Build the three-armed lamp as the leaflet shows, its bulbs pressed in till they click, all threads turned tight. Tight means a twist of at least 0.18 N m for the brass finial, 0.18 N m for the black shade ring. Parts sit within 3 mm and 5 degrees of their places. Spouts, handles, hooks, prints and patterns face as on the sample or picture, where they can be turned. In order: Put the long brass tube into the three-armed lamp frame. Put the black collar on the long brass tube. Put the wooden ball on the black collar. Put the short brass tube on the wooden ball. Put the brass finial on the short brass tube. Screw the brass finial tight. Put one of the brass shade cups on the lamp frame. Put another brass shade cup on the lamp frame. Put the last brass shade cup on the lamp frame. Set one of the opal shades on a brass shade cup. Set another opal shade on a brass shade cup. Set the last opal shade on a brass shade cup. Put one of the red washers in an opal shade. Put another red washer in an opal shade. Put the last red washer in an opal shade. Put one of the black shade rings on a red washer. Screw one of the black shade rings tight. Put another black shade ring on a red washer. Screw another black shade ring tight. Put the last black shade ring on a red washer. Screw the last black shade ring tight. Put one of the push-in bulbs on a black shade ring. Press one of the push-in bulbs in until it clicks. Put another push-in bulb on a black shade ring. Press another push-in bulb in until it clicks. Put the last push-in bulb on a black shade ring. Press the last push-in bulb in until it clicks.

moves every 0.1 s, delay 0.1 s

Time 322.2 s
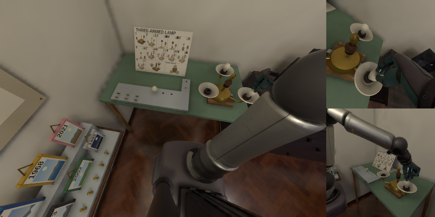C559 R627616353501600501531498595006t515536624i524557626m506557624r490540564l479539558e555529280

Rl500501498
Rr500501498
R497513498
R497501499498499501500
R494486499498497501500t501507498i499496498m500498500
R479472503499490501500t501499499i500501499m500503501r500500501l500500501
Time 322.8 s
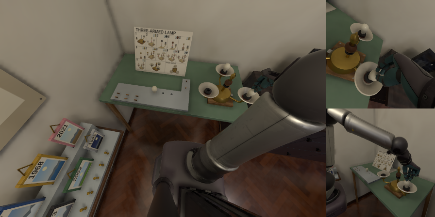C559 R626616353501600501531499595005t515538624i524558626m506557624r490541562l479540556e554529280

R462462506500484501500t500484501i500515501m500514501r500500502l500500502
R445467509500480500500t500475501i500523501m500521501r500499503
R436479511500479500500t500478501i500519500m500518500r500499503l500500502
R431490513500479500500m500510500r500500502
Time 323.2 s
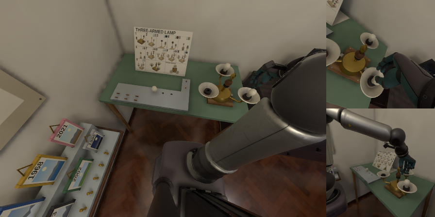C559 R616606354500600500517500599025t515528624i524568626m506568625r490541564l479540557e549527274

R429497513500479501500
R429502513500480500500l500499501
R430505513500481500500
R430508513500481501500
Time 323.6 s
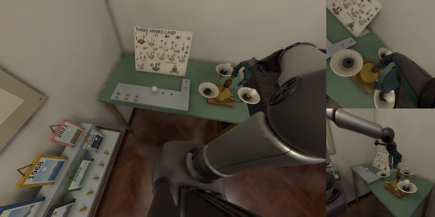C559 R592604359500600500492500600048t515515624i524578625m506578625r490540566l478540559e544526267

R430509513500481501500
R430511513500482501500
R430512513500483500500
R431513513500483500500
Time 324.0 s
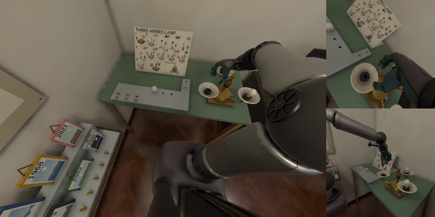C559 R568607364500600500470500595048t515515624i524578625m506578625r490540566l478539559e542526264

R431515512501484500500
R432516512501484501500
R432517512500485501500
R432518513500485501500
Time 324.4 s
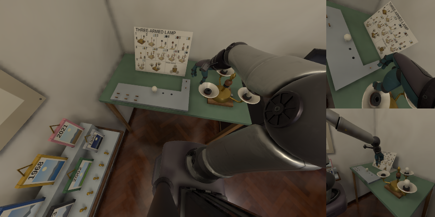C559 R544612368500600500452500588048t515515624i524578625m506578625r490540566l478539559e542526266

R432519513500486500500
R433521512501486500500
R433522512501487500500
R434524512500487501500
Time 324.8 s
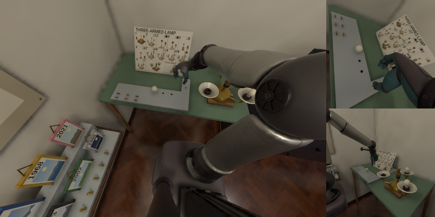C559 R521618373501600500438501578048t515515624i524578625m506578625r490540566l478539559e543527275

R435526512500488501500e490510539
R437529511500490501500
R439531510501492501500
R450529508
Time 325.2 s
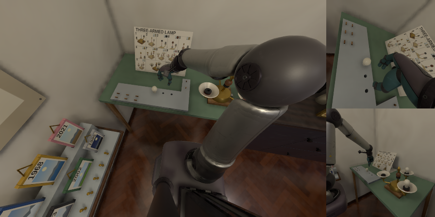C559 R498627377500600499427501568048t515515624i524578625m506578625r490540566l478539559e540530288

R462525506501499500500
R478516503
hold
hold
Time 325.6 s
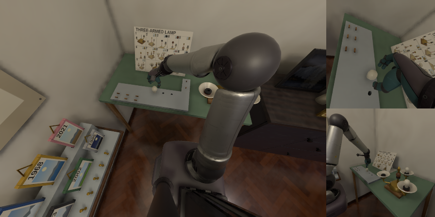C559 R484636379500600500425501566048t515515624i524578625m506578625r490540566l478539559e535534297

hold
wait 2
R502499499
hold
hold
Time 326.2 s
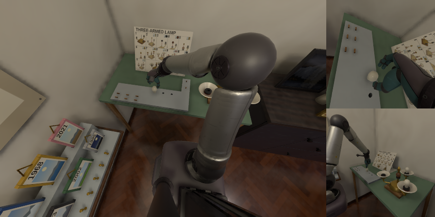C559 R483637380500600500425500566048t515515624i524578625m506578625r490540566l478539559e535534298

hold
R501505498
R501511497
R501516497
R501517499
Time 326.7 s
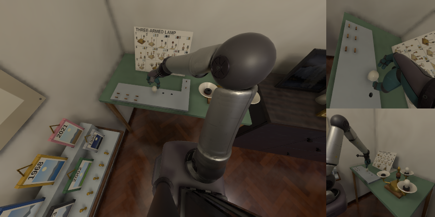C559 R483639379500600500425500566048t515515624i524578625m506578625r490540566l478539559e535534299

R501517499
R501515499t500506500i500495500m500495500
R501511498
R501507499
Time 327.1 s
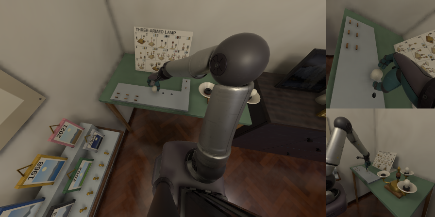C559 R483644379500600500425500566047t515516624i524578625m506577625r490540566l478539559e536536302

R501503499t500504500i500496500m500495500
Rt500504500i500496500
Ri500496500m500495500
Rt499499500i500496500m501500500
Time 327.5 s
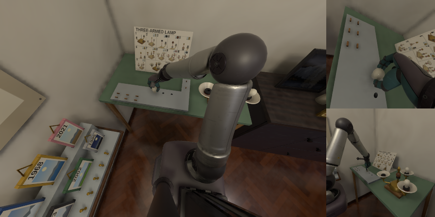C559 R483647379500600500425500566035t516522624i524571625m506571625r490540566l478539559e536537304

Rt500502500i499500500m500499500
Rt500507499i499499500m500498499r500500499l501500499
Rt501512497i499498499m500495498r500500497l501500497
Ri500496499
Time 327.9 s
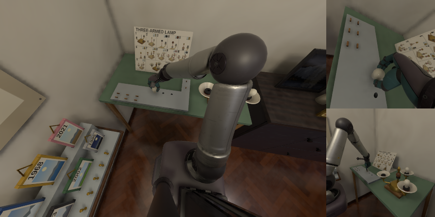C559 R483647379500600500425500566033t515522625i523570625m506570625r490540566l478539559e536537304

R501496499t500510498i500495499m500494499r500500497
R501489499r500500497l501500498
R501482499l501501498
R501477499500501501500r500500497l501501498
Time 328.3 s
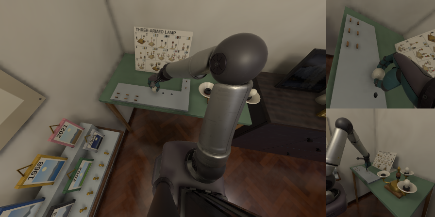C559 R484646379500600500425500566031t515524624i524570625m506570625r490540562l479539556e536536303

R509474498500502500500r500500497l500500498
R521470495500504500500
R536466492500506500500r499501497l500500498
R548466489499509500500
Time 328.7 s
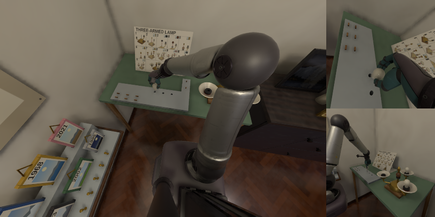C559 R486637379500600500426500568031t515523624i524570625m506570625r491540559l479540554e537533297

R555468488499510500500
R558471487499511500500r500501499l500501499
R559473488500512500500
R560475487499513499500
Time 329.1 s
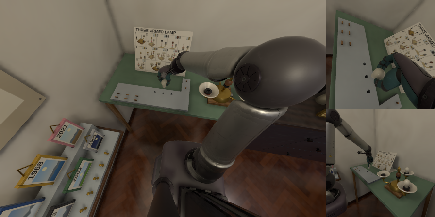C559 R503626375500600499434500575031t515523624i524570625m506570625r490541557l479540552e541528284

R561476487499514499500r500502499l500501499
R562478486499514499500
R562479487499515500500
R563481486500516500500
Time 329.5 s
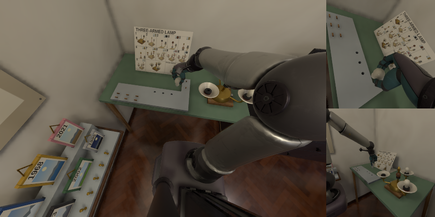C559 R523618371500600499447501585031t515523624i524570625m506570625r490543556l478542551e542526272

R563483487500518500500
R563486486499519499500
R564489487499519499500
R564493487499519499500
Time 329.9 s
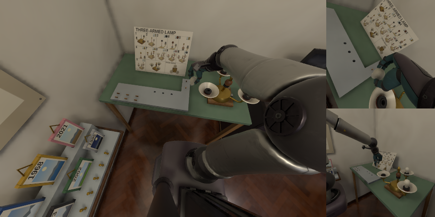C559 R545612367500600499466501594031t515523624i524570625m506570625r490543556l478542551e542526264

R558499488499517500500
R547505489500512500500
R531507492500507500500
R517505496
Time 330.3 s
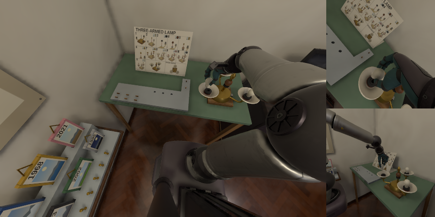C559 R564611363499600498485502599031t515523624i524570625m506570625r490543556l478542551e541526262

hold
hold
hold
hold
hold
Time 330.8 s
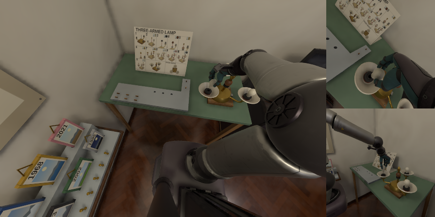C559 R569613363500600498487502599031t515523624i524570625m506570625r490543556l478542551e542526263

R499500499
hold
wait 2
R500506500501500499500
R500512500
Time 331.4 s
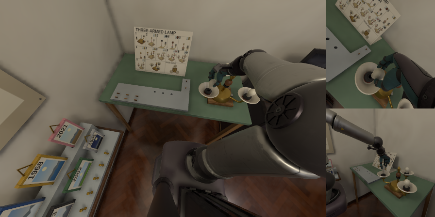C559 R568613363500600498487502599031t515523624i524570625m506570625r490543556l478542551e542526263

R499515500
R500513500
R500512499500500499500
R500511499t501507499i500497500m500496499
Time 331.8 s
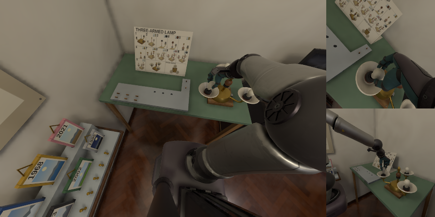C559 R568617363501600498487502599031t515523624i524570625m506570625r490543556l478542551e542526265

R500509499t500502500i500499500m500498500
R501506499t500499500i500501500m500501500
R501503499t500497500i500503500m500503500
Ri500504500m500504500
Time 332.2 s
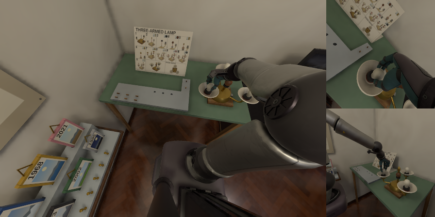C559 R568621363501600498487502599033t515522625i524570625m507570626r490543556l478542551e543526266

R500500499t500498500
Ri500501500r500499502l500499501
Rr500498506l501498505
Rr500498504l500499504
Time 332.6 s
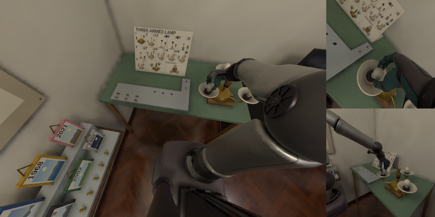C559 R568621363501600498487502599039t515520624i524574625m507574626r490543556l478542551e543526267

R500497499r500497504l500499503
R501492499501500501500r500498504l501498503
R501487499t500505500i500495500m500494499r500499506l501499505
R501485498
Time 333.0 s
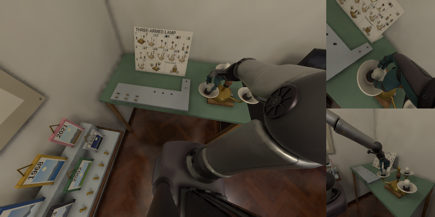C559 R568620363501600499487502599039t515519624i524574625m507574626r490540562l478539556e542526266

R500485498501500501500t500505500i500495500m500494500
R500487498t500504500i500495500m500495500
R501489499t500504500i500495500m500495500
R501493499t499504500i500495500m500495500
